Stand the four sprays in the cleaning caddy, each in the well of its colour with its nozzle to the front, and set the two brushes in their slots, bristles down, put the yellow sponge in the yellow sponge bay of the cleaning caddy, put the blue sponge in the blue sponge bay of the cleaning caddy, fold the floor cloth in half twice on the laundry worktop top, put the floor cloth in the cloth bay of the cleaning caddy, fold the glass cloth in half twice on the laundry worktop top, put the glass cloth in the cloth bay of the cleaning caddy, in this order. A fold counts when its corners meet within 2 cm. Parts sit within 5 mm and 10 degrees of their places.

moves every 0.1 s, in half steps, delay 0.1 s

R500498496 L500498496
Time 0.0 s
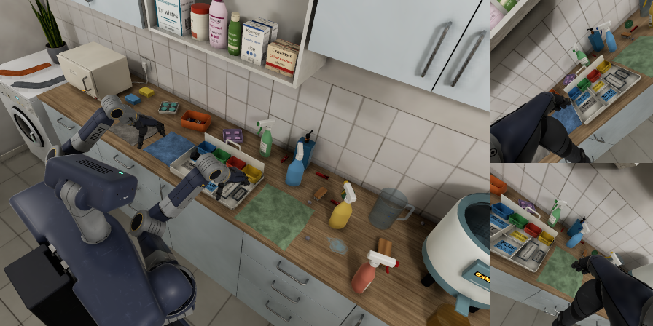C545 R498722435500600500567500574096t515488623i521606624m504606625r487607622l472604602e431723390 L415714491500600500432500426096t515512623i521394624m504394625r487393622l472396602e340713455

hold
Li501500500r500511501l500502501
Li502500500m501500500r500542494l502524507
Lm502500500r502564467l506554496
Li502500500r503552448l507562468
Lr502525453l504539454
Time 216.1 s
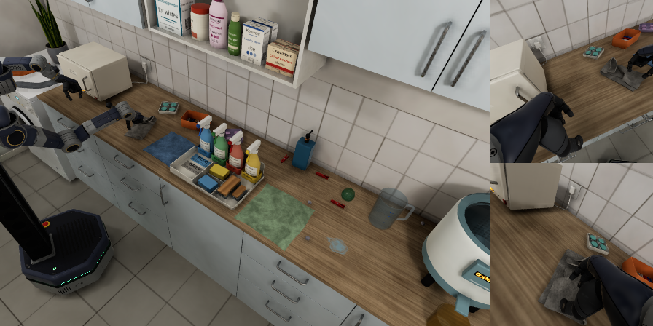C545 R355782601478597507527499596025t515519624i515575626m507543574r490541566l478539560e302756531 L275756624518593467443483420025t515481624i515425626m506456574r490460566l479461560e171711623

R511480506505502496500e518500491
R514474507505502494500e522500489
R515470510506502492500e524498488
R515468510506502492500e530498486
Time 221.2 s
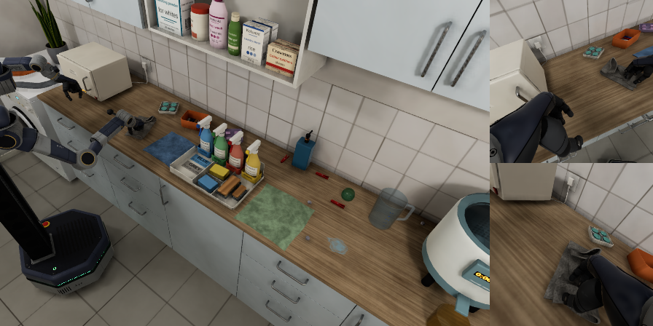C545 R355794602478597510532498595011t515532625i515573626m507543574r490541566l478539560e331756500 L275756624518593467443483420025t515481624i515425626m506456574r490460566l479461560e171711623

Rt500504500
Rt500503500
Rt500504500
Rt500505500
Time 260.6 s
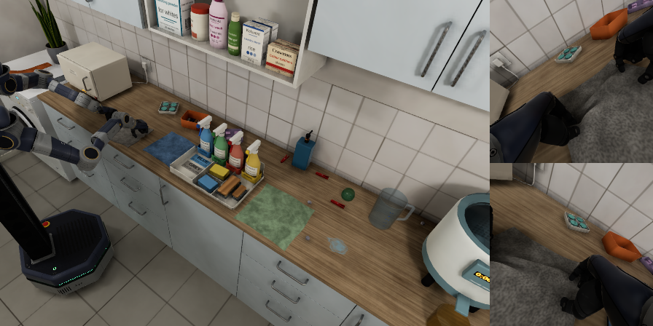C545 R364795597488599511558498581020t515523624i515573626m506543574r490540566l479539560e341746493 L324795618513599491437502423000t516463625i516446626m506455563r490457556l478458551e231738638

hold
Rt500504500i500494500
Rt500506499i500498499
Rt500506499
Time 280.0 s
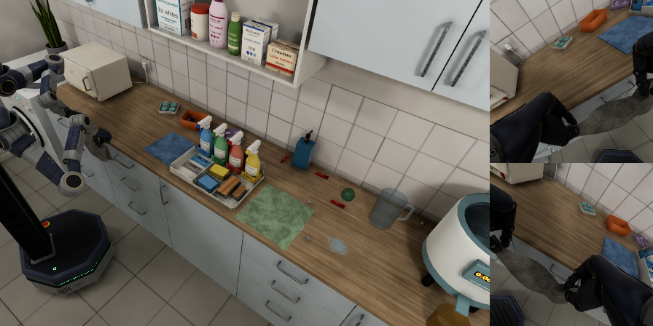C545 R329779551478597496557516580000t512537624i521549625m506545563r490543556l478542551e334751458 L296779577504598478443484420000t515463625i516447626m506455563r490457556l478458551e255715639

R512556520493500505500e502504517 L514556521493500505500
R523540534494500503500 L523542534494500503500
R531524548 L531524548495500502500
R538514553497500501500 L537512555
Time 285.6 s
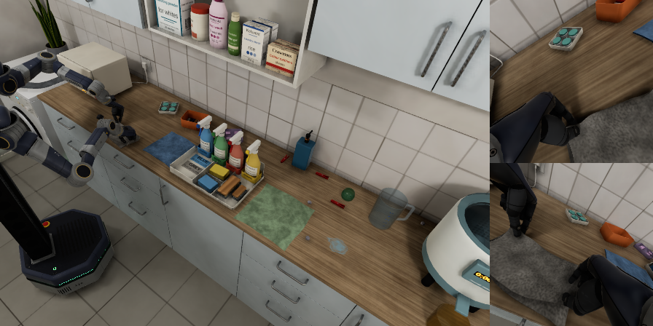C545 R351795581485598515564499576008t515532624i515565625m506543574r490540566l479539560e334756476 L328792622496594467444471422000t515463625i516447626m506455563r490457556l478458551e243714643

R485502490498510499500t501504499i501494498m500500497r500500497l501500497e495506497
R490502493t500500501i500498500m500500497r500500497e502498501
Rt500498501i499500501m500500497l500500498
R497502496499500502500t500498501m500500497r500501497l500500498
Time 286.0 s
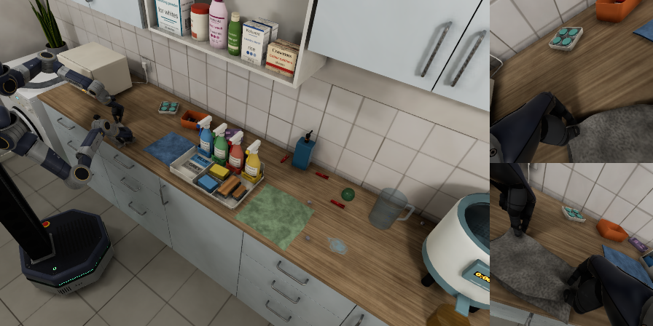C545 R348795580486598516569498572001t515536623i516560624m506544570r490540562l479539556e332758474 L328792622496594467444471422000t515463625i516447626m506455563r490457556l478458551e243714643

Rr500501499l500501499
Rm500501500l500501500
Rm500500502r500500502l500500501
Rt500502500i500497500m500500503r500500502l500500502
Rt500506498i501493498m500500501r500500501l500500501
Rt501510497i502489497m500500498r500501498l500501498
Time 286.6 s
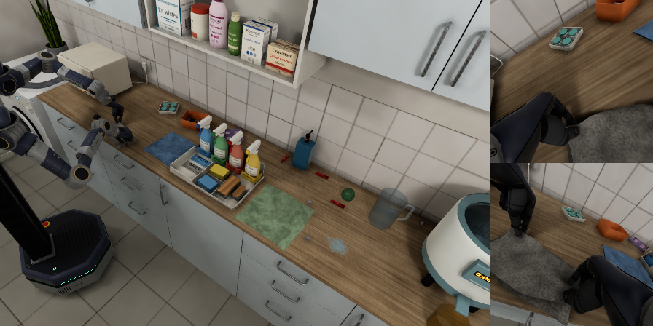C545 R348795580486598516569499572002t516535624i516560625m507544569r490541562l478540556e332758474 L328792622496594467444471422000t515463625i516447626m506455563r490457556l478458551e243714643

Rt501511497i502489496m500500497l501501498
Rm500500497r500500497l501501498
Rm500500497r500501497l500501498
Rm500500497
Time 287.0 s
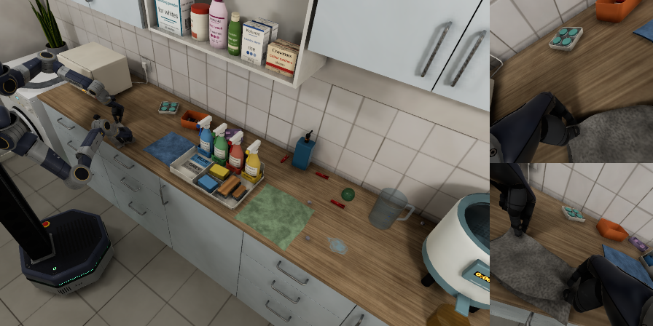C545 R348795580486598516569499572000t516537623i516558624m507544566r490541559l479541554e332758474 L328792622496594467444471422000t515463625i516447626m506455563r490457556l478458551e243714643

Rl500501498
Rm500501498r500501498
R500498500
R502486501
R503474504
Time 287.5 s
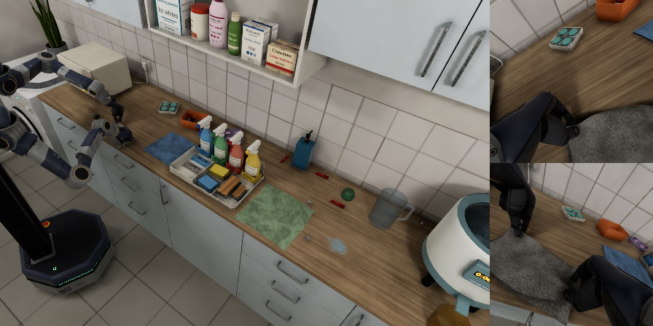C545 R348794580486598515569499572000t516538623i516556624m507545563r490543556l478542551e333758474 L328792622496594467444471422000t515463625i516447626m506455563r490457556l478458551e243714643

R504464505i501493498
R504462502
R498468499
R493478492t500507498i501493498
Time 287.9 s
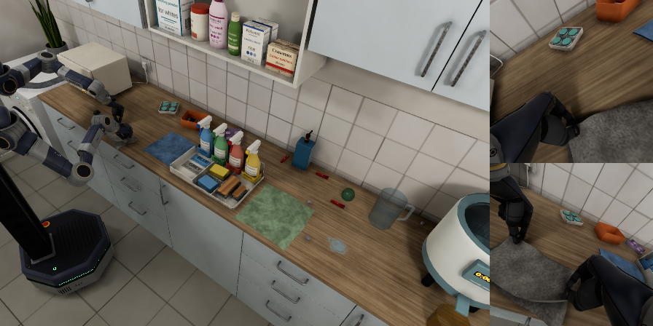C545 R349788581485598515569499572000t516540623i517555624m507545563r490543556l478542551e335755476 L328792622496594467444471422000t515463625i516447626m506455563r490457556l478458551e243714643

R490496485
R485512481t500508498
R482518482i501494498e489510483
R484518483t501507498i501493498e489510483
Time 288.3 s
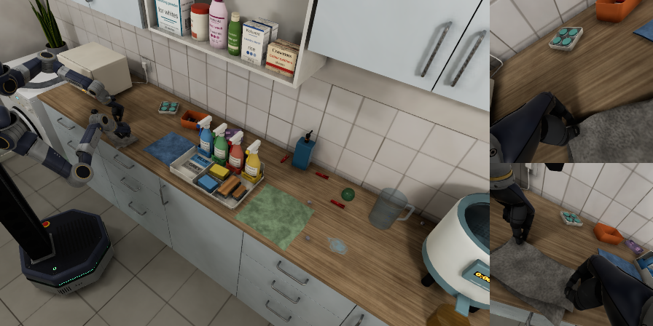C545 R347786578485598515569499572000t516542622i517553623m507545563r490543556l478542551e334756474 L328792622496594467444471422000t515463625i516447626m506455563r490457556l478458551e243714643

R486518484t499499502i499501502m499499511r500497510l501497509e488512485
R489514487t499500502
R493506492t500501501i500499501
R497500496m500500503l500500502
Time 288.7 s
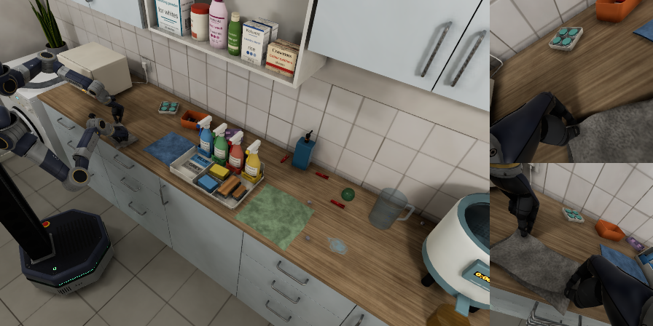C545 R344790575485598515569499572000t515541624i516555626m506543571r490540563l479539558e332759471 L328792622496594467444471422000t515463625i516447626m506455563r490457556l478458551e243714643

Rt501507497i501492497m501500500r500501500l500500499
Rt501512496i502488496m501500497r500500497l500500497
Rt501513495i502487495m500500497r500500498l501500498
Rt501507497i501493497
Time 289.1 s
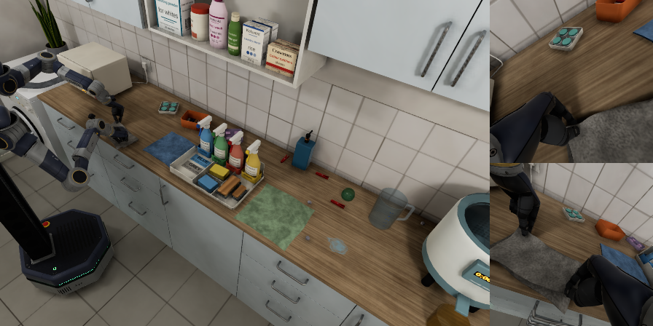C545 R344791575485598515569499572000t515543624i516553625m507544572r490540564l479539558e331759471 L328792622496594467444471422000t515463625i516447626m506455563r490457556l478458551e243714643

Rt501491500i500508500m500500501r500500501l500500501
Rt500478500i498523501m500500503r500500502l500500502
Rt500476501i499523501m500500502
Rm500500502r500500502l500500501
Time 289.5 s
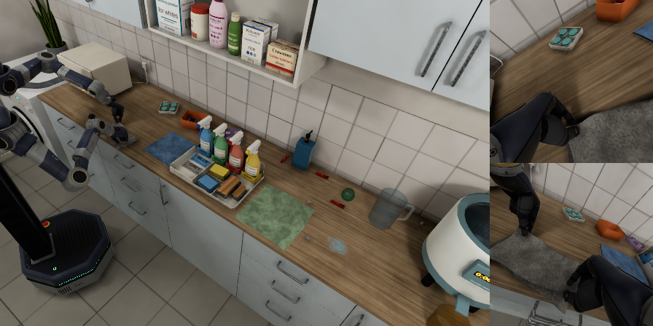C545 R344791575485598515569499572009t515530624i516566626m506544573r490540565l479539559e331759471 L328792622496594467444471422000t515463625i516447626m506455563r490457556l478458551e243714643

Rt500492500i500506499
hold
hold
Ri500499500
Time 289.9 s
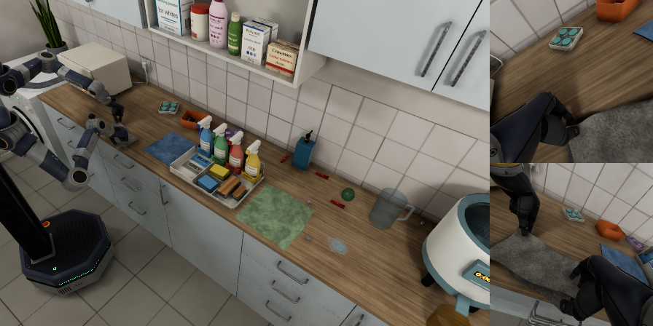C545 R344791575485598515569499572027t515518624i515576625m506544574r490540566l479539559e331759471 L328792622496594467444471422000t515463625i516447626m506455563r490457556l478458551e243714643

hold
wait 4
R504498505
R511496513
R518492518t500501500
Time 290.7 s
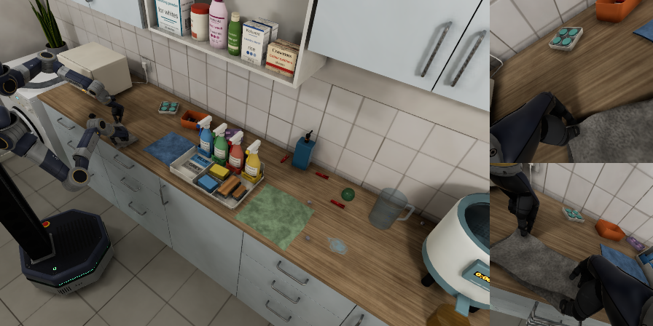C545 R345790576485598515569499572026t515518624i515575625m506544574r490540566l479539559e332758471 L328792622496594467444471422000t515463625i516447626m506455563r490457556l478458551e243714643

R520494522
R516502517
R509514509
R504518502
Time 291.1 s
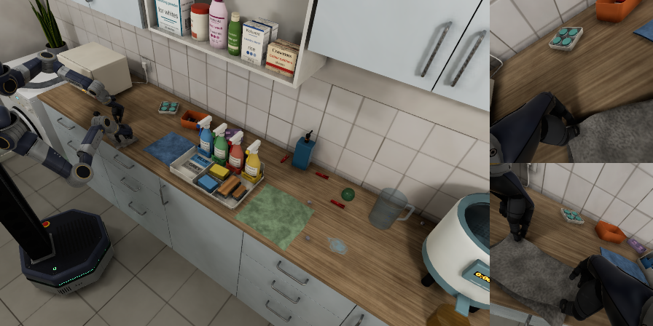C545 R349791580485598515569500572026t515518624i515575625m506544574r490540566l479539559e334756475 L328792622496594467444471422000t515463625i516447626m506455563r490457556l478458551e243714643

R500518500
R498516499
R498514499
R499510497
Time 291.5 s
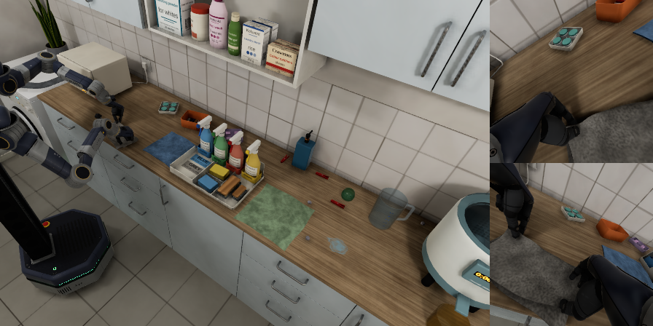C545 R349794581485598515569499572026t515518624i515575625m506544574r490540566l479539559e333758476 L328792622496594467444471422000t515463625i516447626m506455563r490457556l478458551e243714643

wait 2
Rt500502500i499498500
Rt500505500i499495500
Ri500495500
Rt500505500i500495500
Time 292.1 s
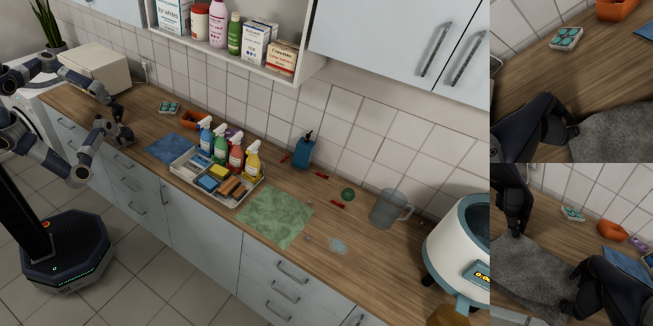C545 R349795581486598515569499572025t515519624i515574625m506544574r490540566l479539559e333758476 L328792622496594467444471422000t515463625i516447626m506455563r490457556l478458551e243714643

Rt500505500i500494500
Ri500494500
Rt499505500i500493500
Rt499505500i500492500
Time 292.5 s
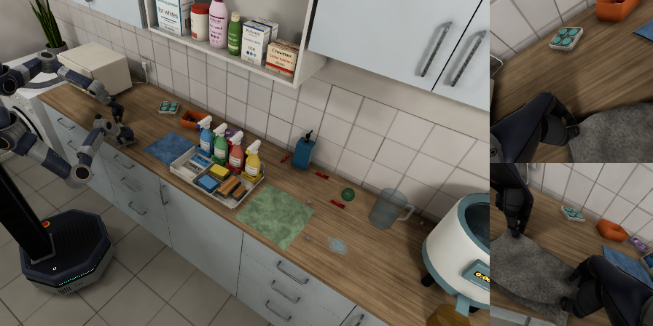C545 R349795581486598516569499572019t516523625i515571626m506544574r490540566l479539559e333758475 L328792622496594467444471422000t515463625i516447626m506455563r490457556l478458551e243714643

Rt500506499i501492499
Rt499506499i501490499
Rt499506499i501491499
Rt499504500
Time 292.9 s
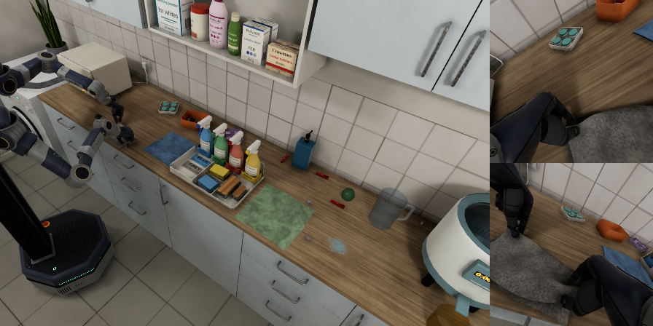C545 R349795581486598516569499572012t516527624i515565626m507544574r490540566l479539559e333758475 L328792622496594467444471422000t515463625i516447626m506455563r490457556l478458551e243714643

Rt499504500i501493499
Rt499504500i501493500
Rt499506500i501493500
Rt499506499i500498499
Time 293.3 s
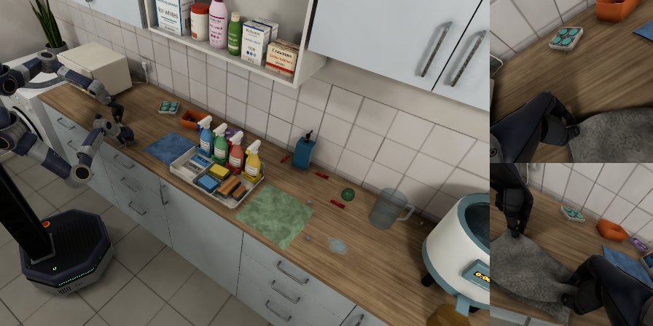C545 R349795581486598516569499572007t516529625i516559626m506544574r490540566l479539559e333758475 L328792622496594467444471422000t515463625i516447626m506455563r490457556l478458551e243714643

hold
Rt500508498i502489497r500500499
Rt501512497i503485496m500500497r500500497l500500498
Rt501515495i503481494
